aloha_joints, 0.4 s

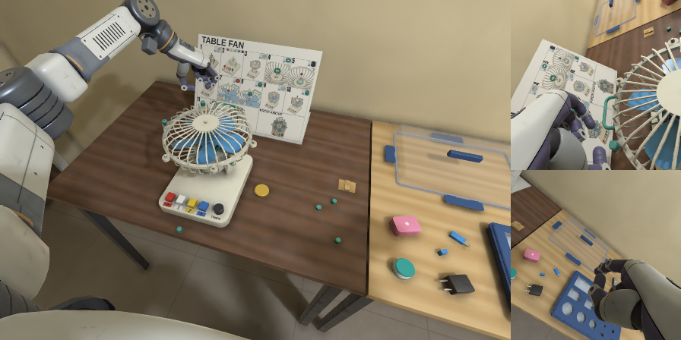R joints 116 111 -63 128 103 -101 19, 279 -451 425, 0 0 -100, 100 0 0, 0, tips 33 78 94, 29 110 121, 5 41 64, -10 38 59, -22 37 54. L joints 82 45 -73 50 109 -75 -59, 682 353 223, 0 0 -100, -50 87 0, 14, tips 17 -26 107, 17 -68 108, 7 -43 74, -10 -40 66, -21 -39 59. Torso joints 683. Base. Head 17 50. Camera 123 22 630, 61 18 -77, 29 -96 0
[1.431, 0.781, -1.269, 0.866, 1.910, -1.308, -1.038, 0.15, 0.017, -0.026, 0.107, 0.017, -0.068, 0.108, 0.007, -0.043, 0.074, -0.010, -0.040, 0.066, -0.021, -0.039, 0.059, 2.032, 1.933, -1.102, 2.229, 1.802, -1.764, 0.332, 0.00, 0.033, 0.078, 0.094, 0.029, 0.110, 0.121, 0.005, 0.041, 0.064, -0.010, 0.038, 0.059, -0.022, 0.037, 0.054, 0.683, 0.000, 0.000, 0.000, 0.293, 0.881]

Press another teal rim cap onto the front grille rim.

[1.431, 0.779, -1.269, 0.863, 1.910, -1.309, -1.038, 0.15, 0.018, -0.026, 0.107, 0.017, -0.068, 0.108, 0.007, -0.043, 0.074, -0.010, -0.040, 0.066, -0.021, -0.039, 0.059, 2.031, 1.934, -1.103, 2.227, 1.801, -1.763, 0.330, 0.00, 0.033, 0.078, 0.094, 0.029, 0.110, 0.121, 0.005, 0.041, 0.064, -0.010, 0.038, 0.059, -0.022, 0.037, 0.054, 0.683, 0.000, -0.004, 0.026, 0.293, 0.881]
